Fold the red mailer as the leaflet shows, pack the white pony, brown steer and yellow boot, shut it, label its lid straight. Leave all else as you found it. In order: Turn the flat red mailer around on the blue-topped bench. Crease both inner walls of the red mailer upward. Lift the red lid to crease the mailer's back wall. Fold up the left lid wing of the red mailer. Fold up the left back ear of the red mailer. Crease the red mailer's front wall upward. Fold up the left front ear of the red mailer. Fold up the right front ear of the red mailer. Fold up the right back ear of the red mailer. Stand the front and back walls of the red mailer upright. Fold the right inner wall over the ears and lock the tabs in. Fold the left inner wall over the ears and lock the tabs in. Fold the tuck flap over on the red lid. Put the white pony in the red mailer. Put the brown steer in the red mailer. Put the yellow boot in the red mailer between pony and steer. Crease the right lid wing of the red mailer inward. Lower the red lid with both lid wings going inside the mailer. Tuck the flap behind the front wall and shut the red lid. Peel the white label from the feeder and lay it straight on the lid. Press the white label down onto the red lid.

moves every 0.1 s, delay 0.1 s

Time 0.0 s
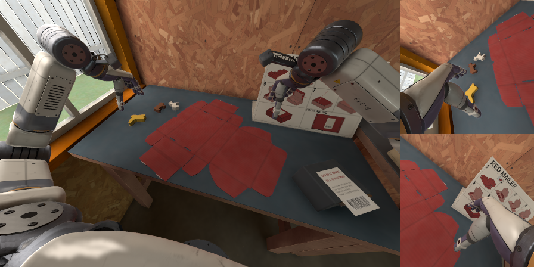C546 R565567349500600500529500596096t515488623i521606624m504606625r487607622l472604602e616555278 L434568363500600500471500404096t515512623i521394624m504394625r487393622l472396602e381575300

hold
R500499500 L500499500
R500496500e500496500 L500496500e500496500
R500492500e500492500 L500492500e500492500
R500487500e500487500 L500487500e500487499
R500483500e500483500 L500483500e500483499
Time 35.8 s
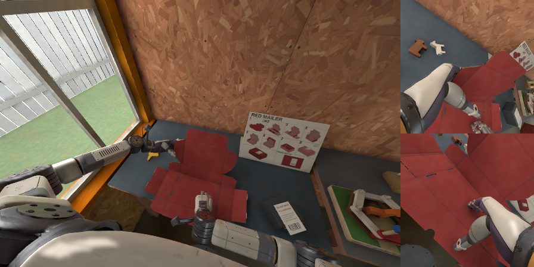C546 R499683298500600500503500600096t515487623i521606624m504607625r487607621l472604602e578629248 L471647361589529466483452414096t515512623i521396625m504393626r488393622l472396602e382593291

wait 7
R503497501496494500500t500505501i500497501m500495501r500497500l500499501 L486502507t500498501i500503501m500503500r500503500l500502501
R505487505496486500500t500517501i500484501m500487500r500488500l501491504e518488515 L471503513t500488502i500512501m500512500r500512500l501509505
R507486511497477500500t500516501r500488500e528480521 L462504517
R507491514499472501500t500513500i500489499m500490499r500488500l500489505e531476523 L463504515501500501500t500487501i500510500m500511500r500511500
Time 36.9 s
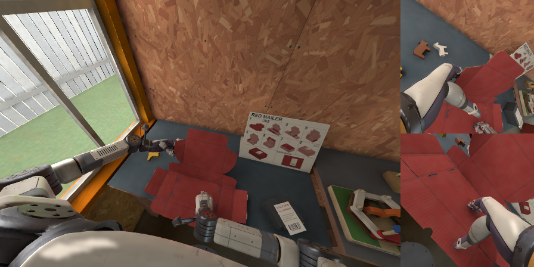C546 R500681298501600498495502600091t515494624i521600626m504601626r487602622l472601604e581627250 L466647363589529466483452414095t515509624i521400626m504398626r488398622l472399604e382592290

R508497514500470501500i500496500m500495500r500495500l499494502e531473521 L468504509504502504500i500507499m500510500r500510500l500508503
R509498514500469501500i500497500m500495500r500495500e529471523 L473505502507505507500i500503500m500505500r500504500
R509498515500468501500m500499500r500496500l500499500e526468525 L479506496511507511500t500497498i500503500m500504500r500504500l500504502
R509499515500468501500m500496500e522466527 L482508492513508513500t500500499i500503500m500502500l500501501
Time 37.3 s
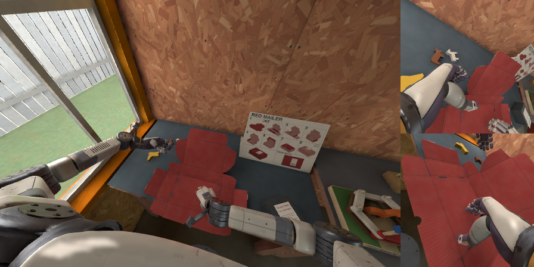C546 R503678304501600498456502590067t515507624i521588625m504591625r488591621l472589609e593617258 L453649366587535465483455412069t515496625i521412625m504411626r488411622l472409609e381591290

R508499515501468501500r500498500e517462531 L484508490514509514500t500485500i500512499m500507499
R508499514501468501500e511457535 L485508490514509514500t500495500i500502500m500502500
R508499514500468501500 L489510492515509514500t500501500i500497500m500499500
R508499514500470501500 L494513493515510514500i500494500
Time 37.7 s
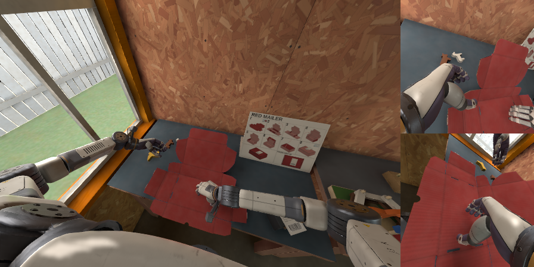C546 R507677309501600499422501563064t515507624i521587625m504587625r488587621l472589609e600602270 L446653363575556464480468407054t515487625i521420625m504416625r488413622l472411609e377586287

R507505512500477500500 L505519497514510515500
R504512508500485500500 L515524501514509515500
R502519503500493500500 L522527503514509514500
R501521501 L522526502514508513500
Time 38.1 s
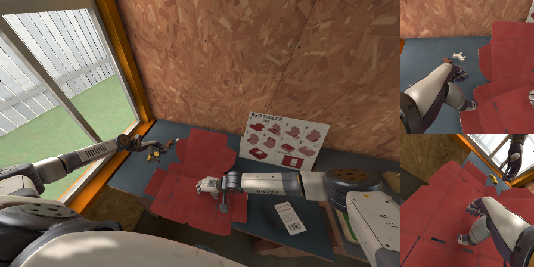C546 R509679314500600500406500534064t515507624i521587625m504587625r488587621l472589609e597586284 L446661362557576469472482406064t515493625i521414625m504413625r488413622l472411609e378586287

R501515499 L514517501509506509500
L506507501504502504500
hold
Rt500501501m500502501
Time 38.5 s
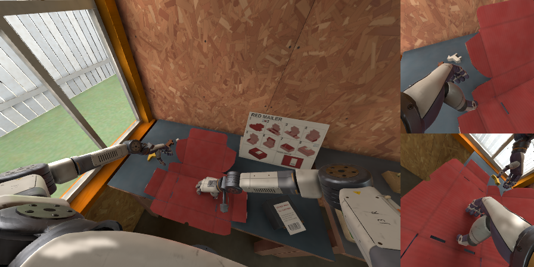C545 R509683315500600501405499533064t515506624i521586625m504586625r488587621l472589609e594587286 L451668363545586475466491406064t515493625i521414625m504413625r488413622l472411609e380590291

Ri500501501
hold
Rt499502500
Rm500503501 L500500501
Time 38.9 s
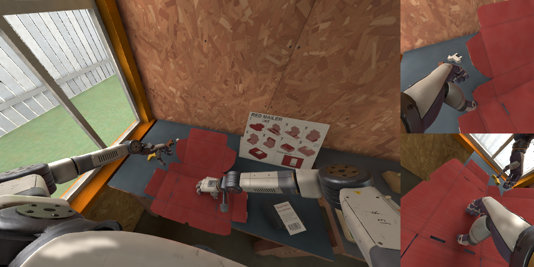C545 R509682315500600501405499533064t515506624i521586626m504585625r488587621l472589609e595586286 L451668363545586476466491406064t515493625i521414625m504413625r488413622l472411609e381590291

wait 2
Ri501502500
Rt499502501
Rm499503501
L500509496
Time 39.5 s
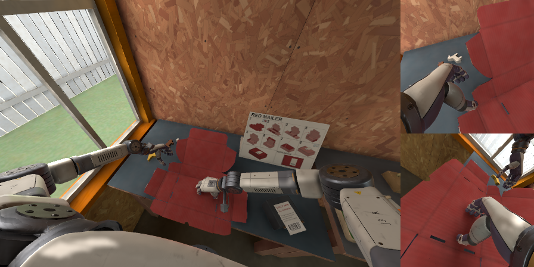C545 R509682315499600501406499533064t515507624i521586626m504586625r488587621l472589609e595586286 L451668363545586476467491406064t515493625i521414625m504413625r488413622l472411609e380590291

Rm499504501 L502523486
Rt500503500i500500499m500501500 L503531477500499500500e500507493
Rt500509500i500496500m500498500 L504526474e497502492
Rt501515499i500493500m500496500 L502511473
